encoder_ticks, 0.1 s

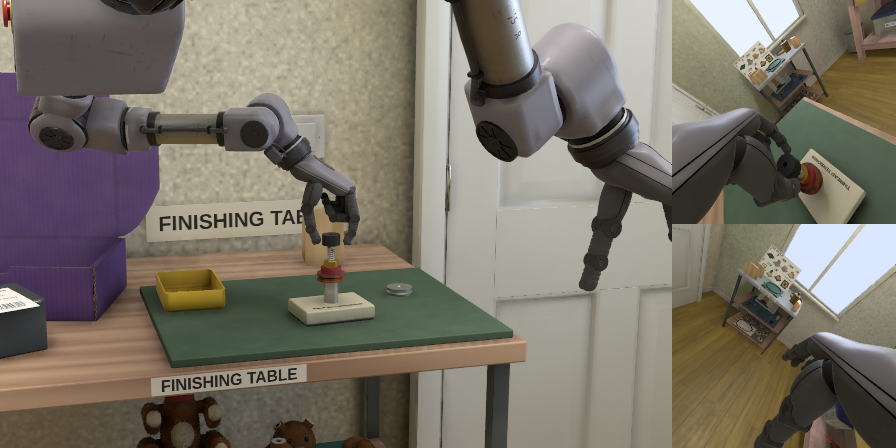R joints -45 118 120 16 -27 103, 487 -386 270, 0 0 -100, 100 0 0, 96, tips 15 -12 123, 26 105 124, 5 106 125, -16 106 122, -40 102 103. L joints -23 47 123 34 -54 14, 396 392 151, 2 1 -100, -98 22 -2, 21, tips 15 -21 124, 23 -72 126, 5 -43 74, -11 -40 66, -27 -38 59. Torso joints 787. Base. Camera -78 -1260 524, 27 94 -20, 96 -28 0
1538,3387,3409,2232,1745,3225,96,15,-12,123,26,105,124,5,106,125,-16,106,122,-40,102,103,1790,2587,3447,2432,1436,2202,21,15,-21,124,23,-72,126,5,-43,74,-11,-40,66,-27,-38,59,787,0,0,2048

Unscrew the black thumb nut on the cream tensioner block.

1538,3387,3409,2233,1744,3223,96,15,-12,123,26,105,124,5,106,125,-16,106,122,-40,102,103,1823,2700,3391,2771,1482,1842,21,14,-21,124,23,-72,126,5,-44,74,-12,-40,65,-27,-38,59,787,0,0,2048
